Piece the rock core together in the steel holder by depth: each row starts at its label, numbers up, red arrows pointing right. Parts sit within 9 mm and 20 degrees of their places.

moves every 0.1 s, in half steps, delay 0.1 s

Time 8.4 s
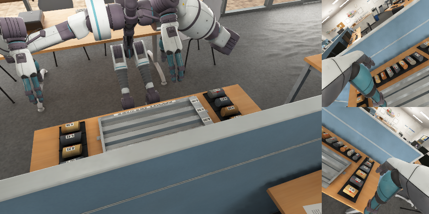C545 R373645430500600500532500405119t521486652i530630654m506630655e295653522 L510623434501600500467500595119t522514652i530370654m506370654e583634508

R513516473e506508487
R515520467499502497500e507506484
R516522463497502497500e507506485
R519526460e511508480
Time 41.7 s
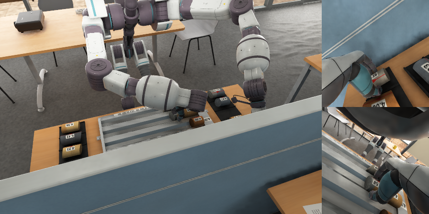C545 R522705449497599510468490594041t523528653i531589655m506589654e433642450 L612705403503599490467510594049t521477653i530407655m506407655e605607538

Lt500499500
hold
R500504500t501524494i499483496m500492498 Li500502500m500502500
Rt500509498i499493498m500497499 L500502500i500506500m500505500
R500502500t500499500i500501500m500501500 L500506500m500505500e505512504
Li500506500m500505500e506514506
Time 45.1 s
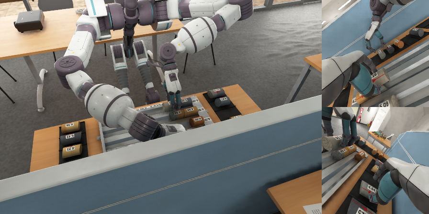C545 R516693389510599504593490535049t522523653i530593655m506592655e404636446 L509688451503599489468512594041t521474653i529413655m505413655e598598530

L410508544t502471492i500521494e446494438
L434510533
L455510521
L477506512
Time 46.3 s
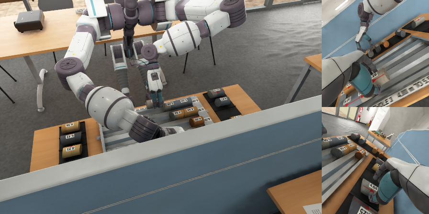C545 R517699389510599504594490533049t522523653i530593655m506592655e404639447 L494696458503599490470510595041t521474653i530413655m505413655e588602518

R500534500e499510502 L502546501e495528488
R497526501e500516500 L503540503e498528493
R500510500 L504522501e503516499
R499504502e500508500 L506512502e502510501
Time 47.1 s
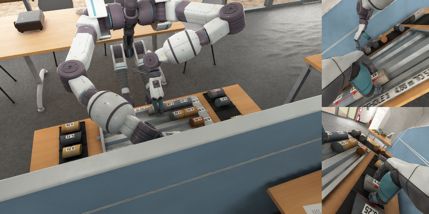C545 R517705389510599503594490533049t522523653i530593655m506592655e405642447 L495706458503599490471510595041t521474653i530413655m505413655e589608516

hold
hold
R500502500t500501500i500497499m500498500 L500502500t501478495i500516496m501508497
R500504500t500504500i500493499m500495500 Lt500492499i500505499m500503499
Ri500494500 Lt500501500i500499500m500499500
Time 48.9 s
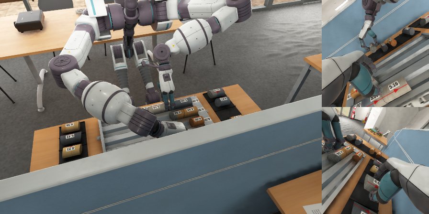C545 R516688394509600502598490519041t521527653i529588654m506589655e391629447 L514691452503600491471510595049t521477653i530408655m506408655e603600536

R483492566501554498500 L583496472498502499500e538510559
R487492559501548498500 L573496475e527508547
R490494551501540498500 L566498479e521504538
R491496547499538497500 L561500480
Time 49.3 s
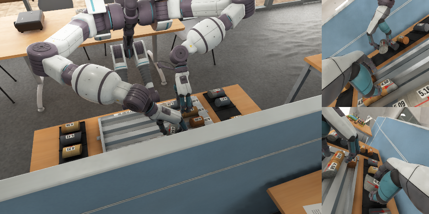C545 R513687407509600498598490482041t521527653i529588654m506589655e377615450 L531690446503599490472510595049t521477653i530408655m506408655e609601547

R489496547498538499500 L560498477
R490496549500538500500e486456512 L559498479
R490496549500540500500e481500506 L559498479e511502525
R489498547501540498500e479536500 L561500480
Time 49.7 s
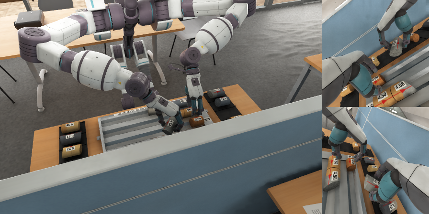C545 R510686417509599495589490456041t521527653i529588654m506588655e373606453 L544690442503599490472510595049t521477653i530408655m506408655e612603553

R488498549501544498500e483554494 L565498475
R485502567500556500500e496562492 L586498469
R484502581500568500500e521550488 L607498463e520526536
R487502580500566500500e541538484 L620500461e524542537
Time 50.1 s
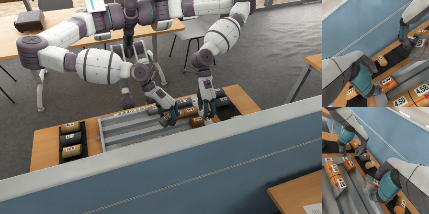C545 R507687429507599493567490427041t521527653i529588654m506588655e372618451 L561690436503599490472510595049t521477653i530408655m506408655e615605559

R490506570499558502500e554522484 L624506461e516532528
R491512552499544502500e553510486 L626504457498502499500e509514518
R493514534499530502500 L619504457e504508508
R494512517 L605506463e502510501
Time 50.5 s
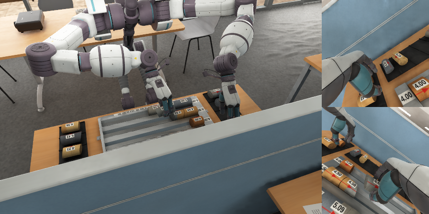C545 R505689442505599490535489407041t521527653i529588654m506588655e380622449 L587691428503600491473510596049t521477653i530408655m506408655e618609563

R498504508501504504500 L590506470e499506496
L566512479
L545512485
R500498500 L521508492
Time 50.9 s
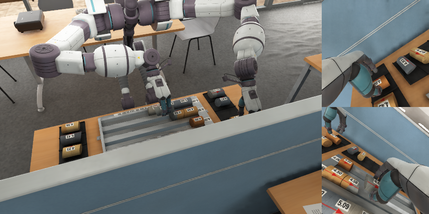C545 R504690444503599490531489406041t521527653i529588654m506588655e382622448 L604693422502600491473510596049t521477653i530408655m506408655e617611562

hold
hold
hold
hold
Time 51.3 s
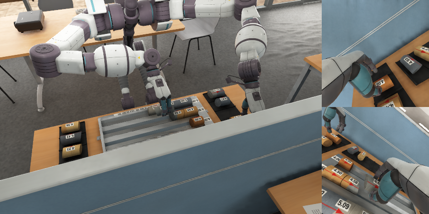C545 R504690444503599490531489406041t521527653i529588654m506588655e382622448 L606693421503599490473510596049t521477653i530408655m506408655e617611562

R502516501 L500520500
R503536503 L498540499
R501550503 L498550499e498516487
R503550499 L501546498e499512491
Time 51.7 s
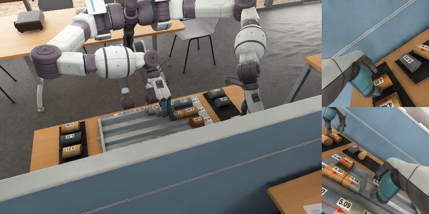C545 R504695444503599490532490406041t521527653i529588654m506588655e383626448 L606699421503599490473510596049t521477653i530408655m506408655e617614560

R502546501 L500534500
R501538503 L499522502
R503526505 L499510502
R503514503e509502499 L502504501
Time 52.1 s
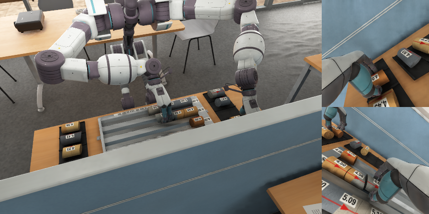C545 R505705444503599490531490406041t521527653i529588654m506588655e384631448 L606705421503599490473510596049t521477653i530408655m506408655e617616559

R506506502 L500500500
R506504502
L500500500
hold
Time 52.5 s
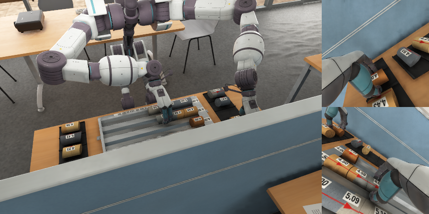C545 R506706444503599490532490406041t520527653i529588654m506589655e386631448 L606705421503599490473511596049t521477653i530408655m506408655e617616559

hold
hold
Rt502516497i500490498m500494498 L500504500t500497500i500505500m500504500
R500502500t501500500i500499500m500499500 L501506498t500495500i500506500m500506500
Rt500499500i500501500m500501500 Li500506500
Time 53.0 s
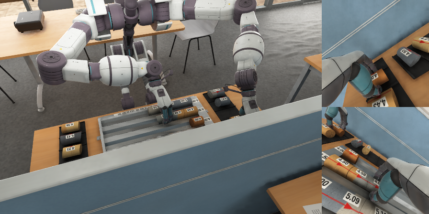C545 R506706444503599490532490406042t520527653i529589655m506590655e386631448 L606706421503599490473511596045t521475653i530410655m505410655e617617559

R500500500t500499500 Lt500499500i500502499m500501499
Rt500499500i500501500m500501500 Lt501488498i500508498m500503498
R500498500t500499500 Lt502477495i500515496m501507497
R500492500t500497500i500503500m500503500 Lt503469492i499520495m501510497
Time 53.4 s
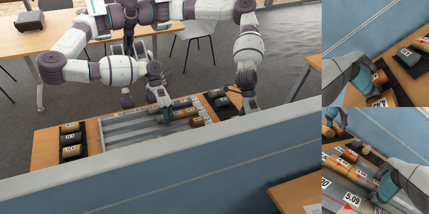C545 R506705444503599490532490406046t520525653i529591655m506591655e386631448 L606706421503599490473511596042t522474653i530411655m506411654e617617559

R500480500t500497500 L500500500
R500464500i500501500 L500490500i499521495m500511498
R499452497e491474501 L500476500
R482448486t501500500m500499500e473466506 L500452500m500510497
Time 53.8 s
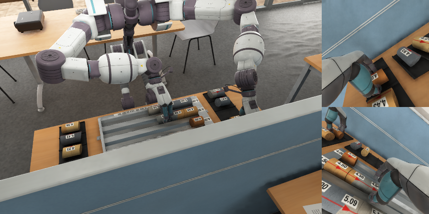C545 R506699444503599490531489406051t520522653i529592655m506594655e385627448 L606705421503599490473510596041t522474653i529412655m506412655e617616559

R462452469t501501500m500499499e448468510 L497434501500502500500
R434468445e418480520 L486424504500514500500
R415484426e398490528 L473430504500530500500
R413492423e402496531 L461452504500544500500
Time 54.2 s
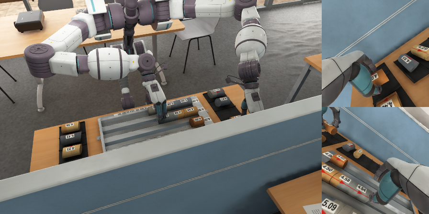C545 R494691433503599490532489406049t521523653i529592655m506592654e369622452 L603690422502599489483511598041t522474653i529413655m506412654e618610563

R423496433e417500530 L456480507500554500500
R432496438e427500529 L456490505500558500500e506534506
R430496437e433500531 L454492504499560502500e509564499
R426496436e433500533 L451494507499562502500t502469491e504570489
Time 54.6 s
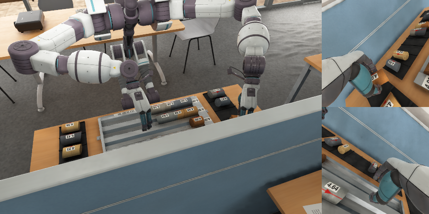C545 R478691419503599490532490406049t521523653i529592655m506592654e353622458 L593688423498599490524510597041t522474653i529413655m506412654e619617564

R419496432e434500535 L447494508499566502500
R413496425500500500500e438502536 L439492507499572502500
R407498419500498500500e434502540 L433494505500576500500
R403500416e443500538 L433496505500580500500
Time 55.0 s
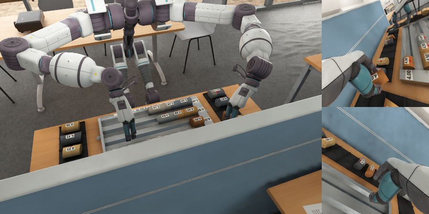C545 R460690404503599490532490406049t521523653i529592655m506592654e339622465 L581686424494599492568510572041t521473653i529412655m506412654e617626557

R403502416 L432500507502580501500
R404498414 L431494505501580503500
R403506418500500500500e461506529 L430504509504582501500
R403500416e469500524 L430500507503582499500e443510404
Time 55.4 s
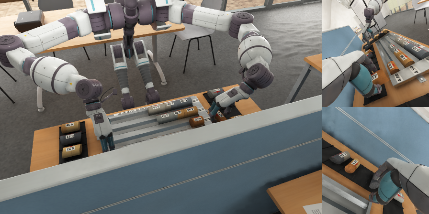C545 R440690385503599490533490406049t521523653i529592655m506592654e330623472 L566686426489599497597511522041t521473653i529412655m506412654e609631540

R403502416500500500500e477502520 L430500507503582499500e435502401
R403506418e482504515 L429500506503582499500e430498406
R410506422e489504509 L429502506503580499500e425496406
R421506432e494506504 L428504508503580499500e424486416
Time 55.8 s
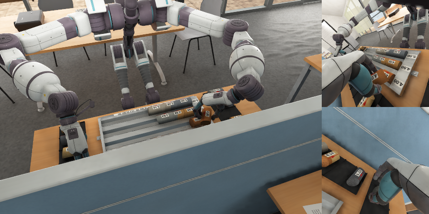C545 R420691368503600491533490406049t521523653i529592655m506592654e326624475 L552687428490599503593511464041t521473653i529412655m506412654e596631521

R440506447498498499500e497506501 L428504508501582498500e421484420
R457510463e500506500 L428504508501582496500e419488425
R475510479 L432506509501576496500e426492436
R490504492 L441506508501566498500e436480445
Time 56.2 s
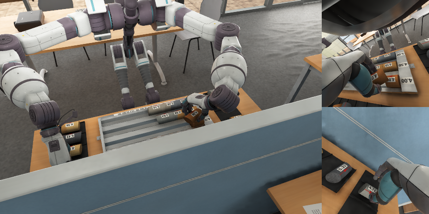C545 R410693359504599491534490406049t521523653i529592655m506592654e326625475 L537688430493599507558510419041t521473653i529412655m506412654e581629507

L454506506503552499500e444464459
L467508504501538498500e457470469
L482506503501522498500e476486484
L493504502501510498500
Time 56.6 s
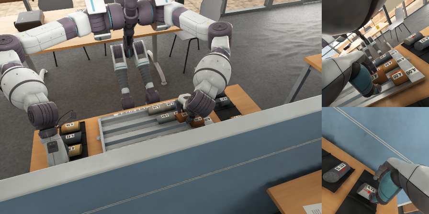C545 R410693359504599490534489406049t521523653i529592655m506592654e326625475 L530690431496599510532510406041t521473653i529412655m506412654e572624500

hold
hold
L499498502
hold
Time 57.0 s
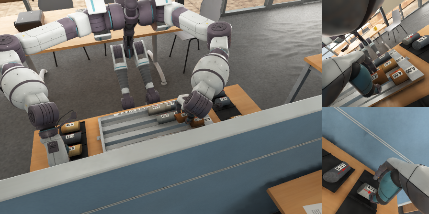C545 R410693358504599490534489406049t521523653i529592655m506592654e326625475 L530690431497599510531510405041t521473653i529412655m506412654e572624500

hold
L497498501
hold
hold
hold
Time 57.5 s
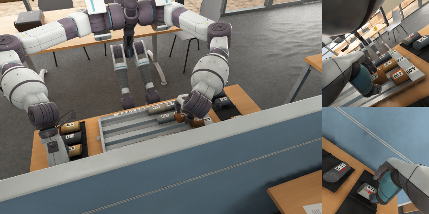C545 R410693358504599490534489406049t521523653i529592655m506592654e326625475 L530690431497599510531510405041t521473653i529412655m506412654e572624500

R497522501500502500500t501498500i501503500m500503500 L502512501500498500500
R497542501 L502530501
R497552501500502500500 L502546501
R500546500t500499500i500501500 L500550500e497524497
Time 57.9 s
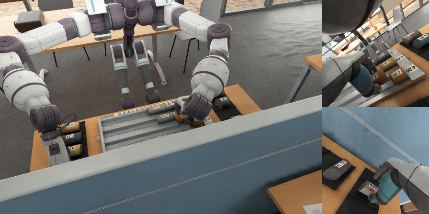C545 R410700359504599490532489406053t522521653i530595655m506595654e326628475 L530696431497599510532510406041t521473653i529412655m506412654e572628500

R500536500 L502544501e498520499
R500522500 L501536503e498514499
R500510500 L504524501e500512500
R500504500 L506512502e502506501
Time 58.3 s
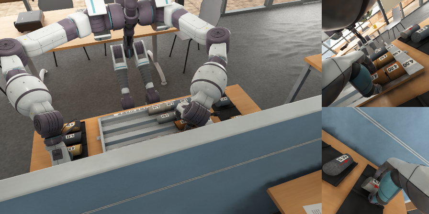C545 R410705359504599490532489406054t522521653i530595655m506595654e327630474 L531704431497599510532510406041t521473653i529412655m506412654e572631500

L506508502e503502503
L504502501e503500503
Le500498500
hold
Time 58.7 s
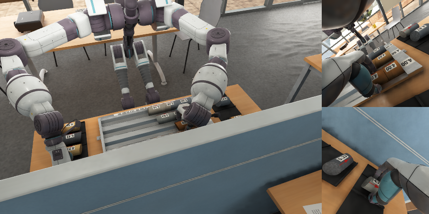C545 R410706359504599490532489406054t522521653i530595655m506595654e327630474 L531705431497599510532510406041t521473653i529412655m506411654e572632500

hold
hold
Rt500504500i500496500m500497500 L500502500t501485497i500510498m500505499
Rt500505500i500495500m500495500 L500500500t500501500i500501500m500501500
Rt500505500i500495500 Li500499500m500499500
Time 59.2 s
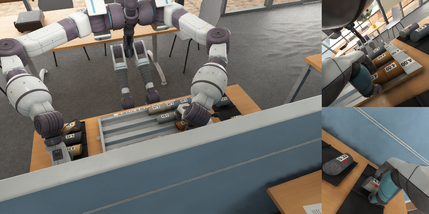C545 R410706359504599490532489406051t522523653i530593655m506594654e327630474 L531705431497600509532510406041t521473653i530412655m505411655e572631500

Rt500504500i500494500m500495500
Rt500499500i500500499m500499500 Lt500501500i500499500m500499500
Rt500510498i500493498m500497499 L500498500i500499500m500499500
Rt501522495i500487497m500494498 L500490500t500503500i500497500m500497500
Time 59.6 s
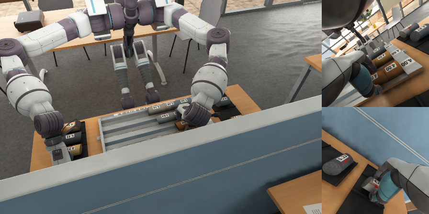C545 R410706359504599490532489406046t522525653i530590654m506590654e327630474 L531705431497599510532510406045t521475653i530410655m505410655e572631500

Rt502531492i499481496m500491498 L500480500t500503500
R500488500i499481496m501491498 L502464501t500502500m500499500
R500474500t503529492i499480495m501490497 L503452503t501500500
R500452500t503529492e497478503 L517444520e527466519
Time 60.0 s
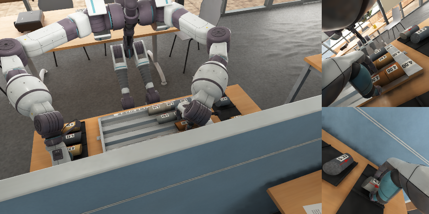C545 R410705359504599490532489406042t521528653i530589654m506590654e327629475 L532700431497599510532510406050t521478653i530407655m505407655e573629501

R503434505 L534448543t500499500e549458537
R518422521 L561462572t500499500e573444561
R539428542 L578480595i500501499e588456579
R562450567 L588490604e596478594
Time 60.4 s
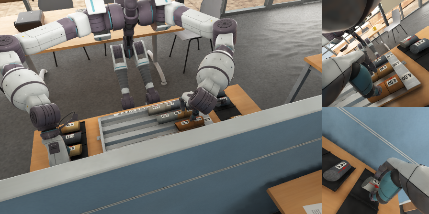C545 R412692361504599490532489406041t521528653i530589654m506589654e325623476 L540691442497600509532510406049t521477653i530407655m505408655e587618513

R583478588 L590498605502502501500e590492599
R593490596 L590498605e582492603
R595492596 L588498604e575492606
R594496600 L587504606e568502606
